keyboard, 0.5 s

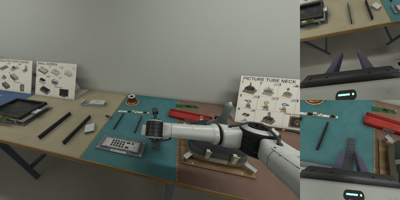R 44 511 439, 11 80 59, 98 -1 -17, 37. L -711 406 170, 14 81 57, 97 1 -24, 58. Base. Camera 531, 0 54 84, 100 0 0

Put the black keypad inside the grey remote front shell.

R> a2 r32 s4 q1 x4
